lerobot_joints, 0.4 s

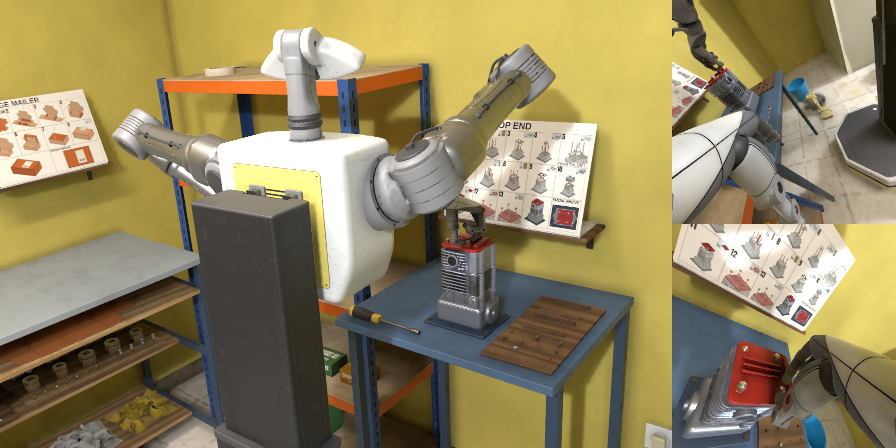R joints 109 30 -112 107 -110 80 -49, 552 -66 242, 3 -11 -99, 87 -50 8, 5, tips 17 35 122, 18 67 124, 7 47 80, -11 44 71. L joints 17 102 -67 141 80 -16 -36, 311 360 117, 0 0 -100, -30 95 0, 74, tips 9 10 133, 16 -112 134, 6 -47 81, -11 -43 72. Torso joints 875. Base. Camera -827 -788 817, 73 61 -31, 62 -78 -8
{"right_j1.pos": 109.4, "right_j2.pos": 29.7, "right_j3.pos": -111.6, "right_j4.pos": 106.8, "right_j5.pos": -110.0, "right_j6.pos": 79.6, "right_j7.pos": -48.6, "right_grip.pos": 5, "right_thumb_x.pos": 17.2, "right_thumb_y.pos": 35.2, "right_thumb_z.pos": 122.0, "right_index_x.pos": 18.2, "right_index_y.pos": 66.8, "right_index_z.pos": 124.0, "right_middle_x.pos": 6.8, "right_middle_y.pos": 46.7, "right_middle_z.pos": 79.6, "right_ring_x.pos": -10.7, "right_ring_y.pos": 43.9, "right_ring_z.pos": 71.2, "left_j1.pos": 17.0, "left_j2.pos": 101.9, "left_j3.pos": -67.1, "left_j4.pos": 141.1, "left_j5.pos": 80.4, "left_j6.pos": -15.8, "left_j7.pos": -35.7, "left_grip.pos": 71, "left_thumb_x.pos": 8.7, "left_thumb_y.pos": 10.2, "left_thumb_z.pos": 133.0, "left_index_x.pos": 16.4, "left_index_y.pos": -112.5, "left_index_z.pos": 134.2, "left_middle_x.pos": 6.2, "left_middle_y.pos": -46.8, "left_middle_z.pos": 80.7, "left_ring_x.pos": -10.7, "left_ring_y.pos": -43.4, "left_ring_z.pos": 71.9, "t1.pos": 874.6, "forward.pos": 0.0, "left.pos": 0.0, "turn_left.pos": 0.0}

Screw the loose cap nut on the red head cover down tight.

{"right_j1.pos": 111.9, "right_j2.pos": 40.7, "right_j3.pos": -116.5, "right_j4.pos": 115.7, "right_j5.pos": -126.0, "right_j6.pos": 50.9, "right_j7.pos": -81.3, "right_grip.pos": 3, "right_thumb_x.pos": 17.7, "right_thumb_y.pos": 37.7, "right_thumb_z.pos": 122.5, "right_index_x.pos": 18.7, "right_index_y.pos": 63.3, "right_index_z.pos": 124.0, "right_middle_x.pos": 6.7, "right_middle_y.pos": 47.0, "right_middle_z.pos": 79.9, "right_ring_x.pos": -10.7, "right_ring_y.pos": 43.9, "right_ring_z.pos": 71.3, "left_j1.pos": 17.0, "left_j2.pos": 101.9, "left_j3.pos": -67.1, "left_j4.pos": 141.0, "left_j5.pos": 80.8, "left_j6.pos": -15.8, "left_j7.pos": -36.0, "left_grip.pos": 71, "left_thumb_x.pos": 8.8, "left_thumb_y.pos": 10.4, "left_thumb_z.pos": 133.3, "left_index_x.pos": 16.6, "left_index_y.pos": -112.6, "left_index_z.pos": 134.2, "left_middle_x.pos": 6.2, "left_middle_y.pos": -46.8, "left_middle_z.pos": 80.7, "left_ring_x.pos": -10.7, "left_ring_y.pos": -43.4, "left_ring_z.pos": 71.8, "t1.pos": 874.4, "forward.pos": 0.0, "left.pos": 0.0, "turn_left.pos": 0.0}
